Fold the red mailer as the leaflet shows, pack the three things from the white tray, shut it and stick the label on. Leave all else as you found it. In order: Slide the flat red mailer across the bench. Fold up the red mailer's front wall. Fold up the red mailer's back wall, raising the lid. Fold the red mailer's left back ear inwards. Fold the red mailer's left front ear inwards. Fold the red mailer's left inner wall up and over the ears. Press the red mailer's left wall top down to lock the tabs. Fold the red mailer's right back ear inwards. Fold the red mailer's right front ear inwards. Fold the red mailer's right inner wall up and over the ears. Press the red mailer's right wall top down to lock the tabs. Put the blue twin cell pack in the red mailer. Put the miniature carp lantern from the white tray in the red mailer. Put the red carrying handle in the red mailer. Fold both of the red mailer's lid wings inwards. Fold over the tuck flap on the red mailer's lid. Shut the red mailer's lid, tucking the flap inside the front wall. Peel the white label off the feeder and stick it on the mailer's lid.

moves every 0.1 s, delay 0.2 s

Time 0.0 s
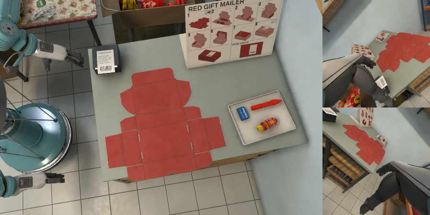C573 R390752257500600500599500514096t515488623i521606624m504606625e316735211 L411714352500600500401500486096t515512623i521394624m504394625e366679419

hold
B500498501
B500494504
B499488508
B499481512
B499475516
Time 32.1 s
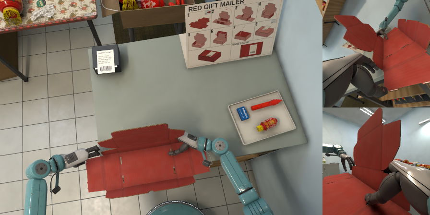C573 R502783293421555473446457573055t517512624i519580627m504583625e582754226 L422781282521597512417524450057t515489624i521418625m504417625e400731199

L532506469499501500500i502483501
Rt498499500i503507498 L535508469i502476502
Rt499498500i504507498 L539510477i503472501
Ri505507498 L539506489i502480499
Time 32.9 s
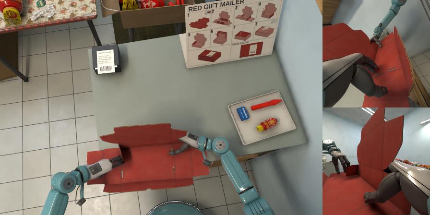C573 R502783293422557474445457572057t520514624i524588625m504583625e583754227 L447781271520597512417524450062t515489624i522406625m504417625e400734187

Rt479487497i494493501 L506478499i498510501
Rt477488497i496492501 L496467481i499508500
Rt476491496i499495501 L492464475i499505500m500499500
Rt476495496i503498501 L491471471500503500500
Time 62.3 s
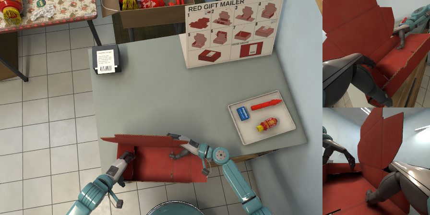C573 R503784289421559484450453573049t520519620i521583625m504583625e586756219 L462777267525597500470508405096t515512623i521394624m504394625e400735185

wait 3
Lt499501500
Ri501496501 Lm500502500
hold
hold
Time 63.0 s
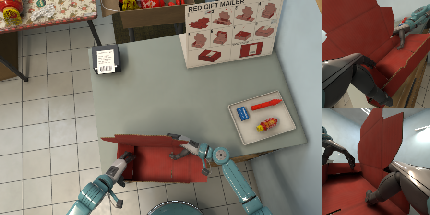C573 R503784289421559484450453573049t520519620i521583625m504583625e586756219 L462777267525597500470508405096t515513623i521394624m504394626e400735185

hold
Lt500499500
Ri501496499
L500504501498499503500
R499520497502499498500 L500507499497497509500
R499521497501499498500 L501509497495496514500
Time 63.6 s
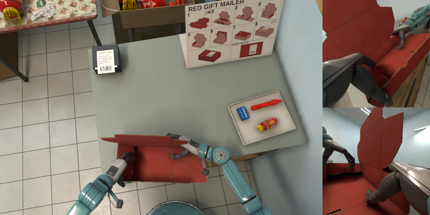C573 R503784289421559485451453573049t520519620i521583626m504583625e586756219 L462777267525597500470508405096t515512623i521394624m504394625e400735185

R499521497501499499500 L501509497495495515500
R499521497501499499500 L500509498496495515500m498502501
R499521497500499499500i500497500 L499510498498495515500
L499511499500495516500
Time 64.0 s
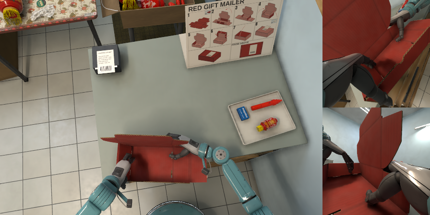C573 R503784289421559483450455574049t520519620i522583625m504583625e586756220 L461780265505600496475497403096t515512623i521394624m505394625e405739188

L499511499500495516500
L496508499500495513500
L492504500500496507500
Ri499497500 L489502502500496504500
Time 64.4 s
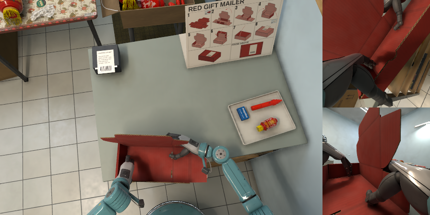C573 R503785289421558481450456575049t520519620i522583625m504583625e586756220 L460784264483598496484493402096t515512623i521394624m504394626e411744192

L487502503499496503500m497503500
L484501503499495503500m496503500
L482501503499494503500m492504500
L484501503500494502500
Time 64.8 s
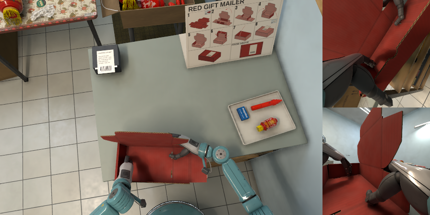C573 R503785289421558482450456575049t520519620i521583625m504583625e586756220 L458784264478597496487493401096t515512623i522394624m510392625e412744192

L488501503m489505501
L499499502500497498500m493505501
Ri501496500 L508497502500498494500m492505501
L511489503500499490500m492505501
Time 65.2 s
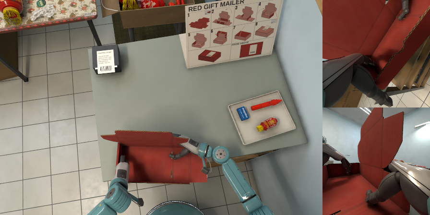C573 R503785289421558482450456575049t520519620i520583625m504583625e586756220 L455784264477597495490492401096t515512623i522394624m507393625e411744192

L508477505500500486500
L502473506503500485500m502498500
L498477505507501487500m505496499
L496484503511502490500
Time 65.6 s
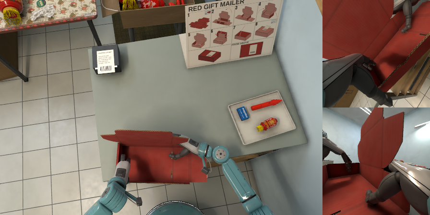C573 R503785289421558481450456575049t520519620i521583625m504583625e586756220 L459776265493600495490494401096t515512623i522394624m499398626e411743192

L496490502513502492500
L495494502513500494500
L494496503511497495500
L494500504508493496500
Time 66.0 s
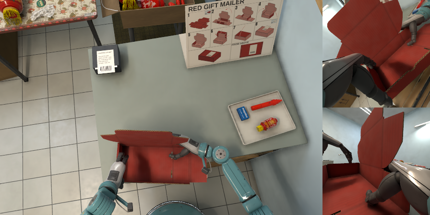C573 R503785289421558482450456575049t520519620i521583625m504583625e586756220 L458770266507599512488512402096t515512623i522394624m504394625e404740184

L494504506503490497500
L495507506500491498500
Ri501495500 L497509506
L499511505
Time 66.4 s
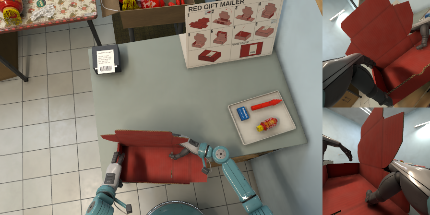C573 R503785289421558482450456575049t520519620i521583625m504583625e586756220 L456770268511597522500522402096t515512623i522394624m504394625e405741177

L500511504e501501500
Ri501495501 L500510503
Lm500501501
L499508502498500500500
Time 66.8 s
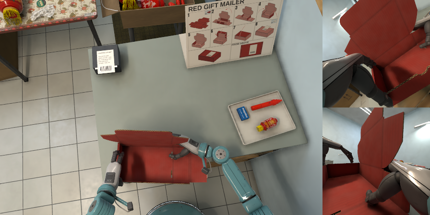C573 R503785289421558482450456575049t520519620i521583625m504583625e586756220 L456772269511597523502523403096t515513622i522394624m504392624e407742176

L499508502m500502502
Lt500498500
Ri500496499 Lt500499500m500503502
Lm500503502
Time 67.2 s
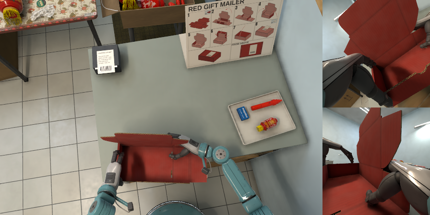C573 R503785289421558482451456575049t520519620i522583626m504583625e586756220 L455772269510596525502525403096t515513622i522394624m504392624e407742176

Lt500499501
Lt500498501m500503502
hold
Ri500496500 Lt500498500m500503502
Lt500498500
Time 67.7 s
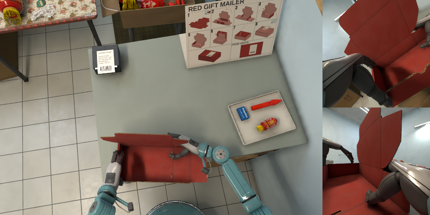C573 R503785289421558482450456575049t519519620i521582625m504583625e586756220 L455772269510596525502525403096t515512623i522394624m504393625e407742175

Lt500497500
Lt500496501m500504502
Lt500496501m500504501
Lt500495501
Lt500496501
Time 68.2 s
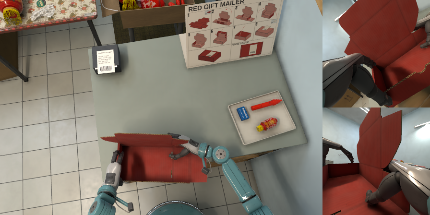C573 R503784289421558482450456575049t519519620i521583625m504583625e586756221 L455772269510596526502526403096t515511623i522394624m504393626e407742175

Ri500497500
Lm500505502
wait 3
Lm500506501
hold
hold
Lt501497501
hold
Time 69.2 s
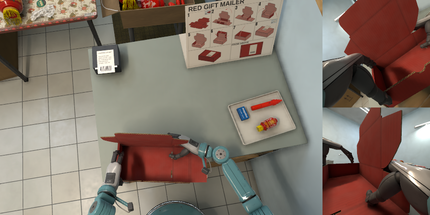C573 R503784289421558482450456575049t519519620i521583625m504583625e586756220 L455772269510596525502525403096t515510623i522394624m504393625e407742175

hold
Lt500497500m500506502
Lm499507502
hold
L500506501t500498500
L501499497496502500500
L502491493495505500500
L504490494493508501500t500502501
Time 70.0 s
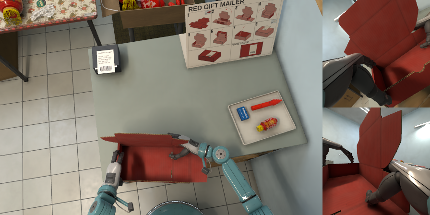C573 R503784289421558482450456575049t519519620i521583625m504583625e586756220 L456772269510596525501525403096t515509623i522394624m503392625e407742175

L505493498490509501500t500504500m501498499
Ri500498500 L507498500487509501500m501495499
L508502501485509501500t500502500
L508507502487509501500m500497499
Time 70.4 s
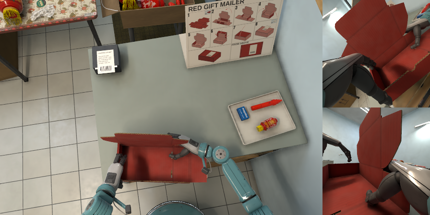C573 R503785289421558481450456575049t519519620i521583625m504583625e586756220 L458769265511599513490514401096t515511623i522394624m504398626e403739180

L507514501489508501500
L504529499493505501500
L502541499
L501535499
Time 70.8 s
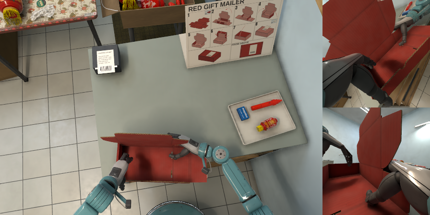C573 R503785289421558481450456575049t519519620i521583625m504583625e586756220 L461773264509599494478496403096t515512623i522394624m504394625e404738190

R500519497 L500521500
R502510500 L499514501
R504500503i501498500 L500513501
R507492506 L499513500
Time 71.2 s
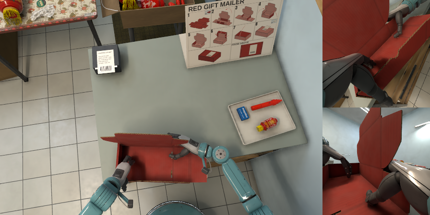C573 R503784289421559481450456575049t519519620i521583625m504583625e586756220 L461785264509599494477496403096t515512623i522394624m504394625e406741187

R511488506 L499511499497500500500m499497502
R525490505i500501500 L499511499
R539492502t494495498 Lm499495502
R548493501t515503505i499502500
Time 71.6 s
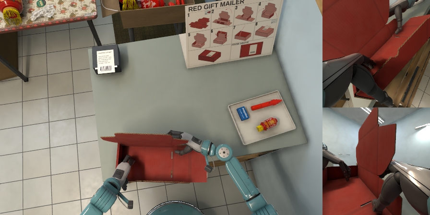C573 R507779291422560482449456574059t493508617i522581625m504583625e589755221 L462785264509600497477500403096t515512623i522394624m504397624e406741185

R548495501501500500500t521506507 Lm500493501
R540497502503500497500t519507506 Lm500492501
R530499502506499495500t511504503 Lm500491501
R519502502509499492500t506500501
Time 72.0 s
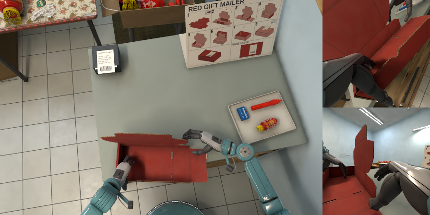C573 R527776291422561484449455573059t507509623i521583625m504583625e601752218 L462785264509600498477500403096t515512623i522394624m504398625e406741185

R511503503512499490500 Lm500490500
R507503503513499489500 Lm500489500
R507503503513500489500 Lm499488500
R507504502513500489500e512495497
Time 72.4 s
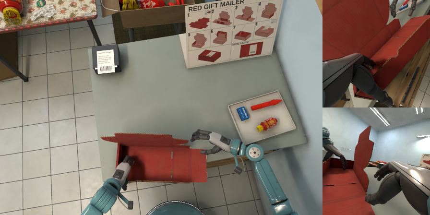C573 R535776292431572493442451565057t515511624i521583625m504583625e607750216 L462785264509600498477500403096t515512623i522394624m504397626e406741184

R506504503513499489500e511495497 Lm499487499
R504503503508499493500
Lm500486498
R500501501
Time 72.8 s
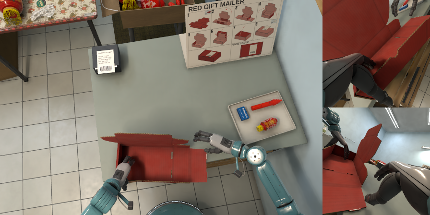C573 R538777293443582508434449555057t515510624i521583625m504583625e612748214 L462785264509600498477501403096t515512623i522394624m504396626e406741184

Lm500487498
hold
hold
R499502502 Lm499495500
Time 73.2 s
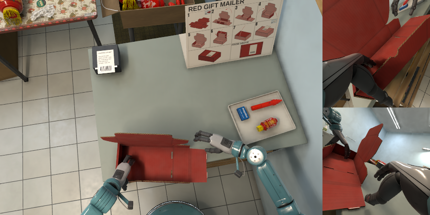C573 R539778293444582508433449555057t515510624i521583625m504583625e612748214 L462786264509600498477500403096t515512623i522394624m504388624e406741184

Lm499497501
Lm499499501
Lm499500501
Lm499501501
Lm499503501
Lm499504502
Lm499505502
Lm499506502
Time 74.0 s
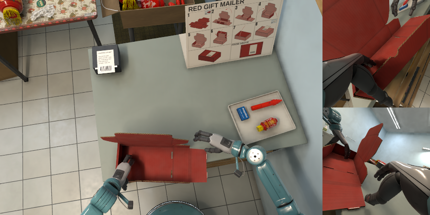C573 R539778294444582508433449555057t515510624i521583625m504583625e612748214 L462786264510600498477500403096t515512623i522394624m504388624e406741184

Lm500507503
Lm500508503
R499502501500500498500 Lm500509503
R494503501502498493500 Lm499510503
R490504502503495487500 Lm499511503
R489504503503494485500 Lm499512503
R489505502503494484500 Lm499513503
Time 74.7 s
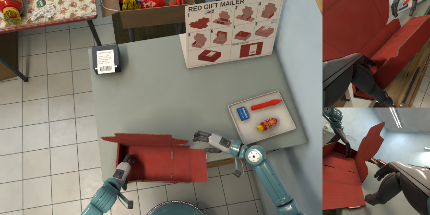C573 R538779294448585508430452553057t515510624i521583625m504583625e612748216 L462786265510600498477501403096t515513623i522394624m504389624e406741184

R488504501504494484500 Lt499499500
R489504499503495486500 Lm499514503
R489503489502497490500 Lm500515503
R488502478502498494500 Lt500499500
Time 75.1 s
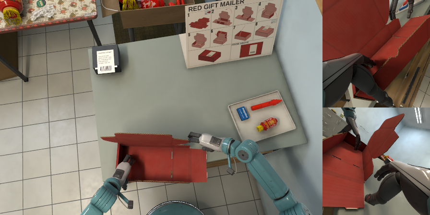C573 R534781294468594509416468544057t515510624i521583625m504583625e611746224 L462786265510600498477501403096t515513623i522394624m504389624e406741185

R486501470501499497500 Lm500515503
R483501467 Lt500498500m499516503
R475501471i501500500
R468500480 Lt500498501m499517504
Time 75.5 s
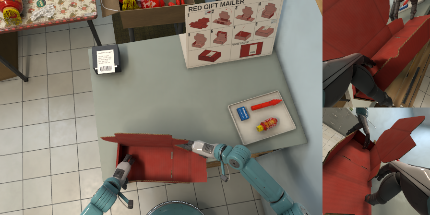C573 R529782286478597511412476541057t515510624i520583625m504583625e610747222 L462786265509600499477501403096t515512623i522394624m504390624e406741185

R463500493 Lt500498501
R462500505 Lt500497501m500518504
R465500517m500501500 Lm500518503
R473496521 Lm500519502
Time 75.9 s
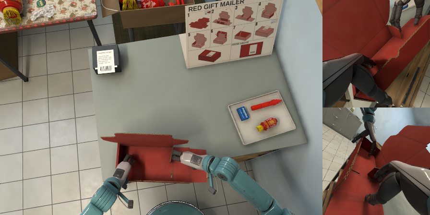C573 R516782277478597511412476541057t515510624i521583625m504582625e602752218 L462786265510600499476501403096t515510623i522394624m504391625e406741185

R490483505
R504470487m500502500 Lt500499499m499519502
R510465478m500502500 Lm499519502
R512467475499498500500e511499493
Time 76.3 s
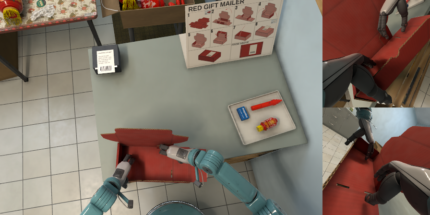C573 R506779282478597510412476541057t515510624i521583625m504582625e592753225 L462786265510600499477501403096t516508624i522394624m504392625e406741185

R519480467499493499500 Lm500519502
R526492459499487497500m500499500 Lm500519502
R529497457499485496500
R529499457499484497500
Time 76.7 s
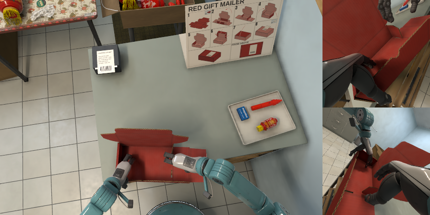C573 R511766271478597509410476537058t515510624i521583625m504584625e598752222 L462786265510600499476501403096t516507623i522394624m504393625e406741185

R528501458498484497500
R526506463498486497500
R518523476499491498500
R509538491e509497480
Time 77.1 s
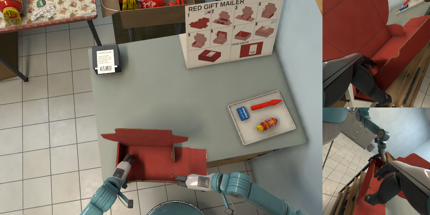C573 R524765252481598504403481516057t515510624i521583625m504583625e615745216 L462786265510600499476501403096t516507623i522394624m504393625e406741185

R504538507
R501528519
R498515531
R493505538
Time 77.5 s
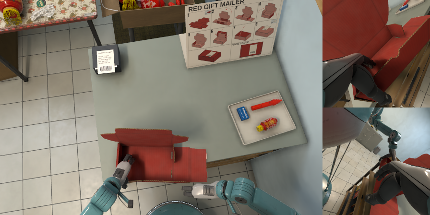C573 R529777247483598502402482508057t515510624i521583625m504583625e621743209 L462786265510600499477501403096t516507623i522394624m504394625e406741185

R482500538
R472500531m499501500
R464500518 Lm499518503
R459500505
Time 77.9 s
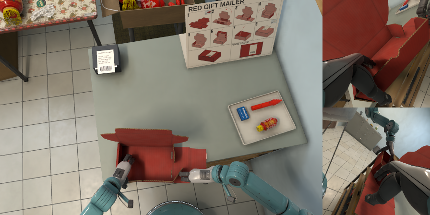C573 R526781261482598502402482508057t515510624i521583625m505582625e614745219 L462786265509600499477501403096t516507623i522394624m504394625e406741185

R461500490
R467499482
R481499487500500500500i500501500
R493500495
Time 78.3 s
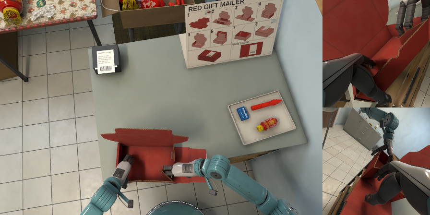C573 R510781264483598501402483508057t515510624i521582625m504583625e600750225 L462785265510600499476501403096t516507623i522394624m504394625e406741185

Ri500501500
Ri500501500
hold
Ri500501500 Lm499517502
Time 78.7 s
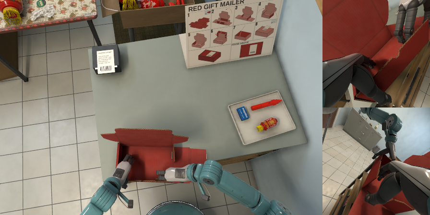C573 R505781261483598501402483508058t515510624i521583625m504583625e596752224 L462785265510600499476501403096t516507623i522394624m504394626e406741185

Ri500501500 Lt501500500
hold
Lm500517502
Ri501501500
Lm500516502
Lt499500500
Ri501500500
hold
hold
hold
hold
Lm499515502
Ri501499500
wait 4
Lm499515502
hold
Ri499500500
Lm499514502
hold
hold
hold
Ri501500500 Lm500514502
R500500501t500501500i501499500m500499500 Lt499499500
R504485502500500501500t500502500i500499500e502499501
R510464503500500502500t500511500i500493500m500497500
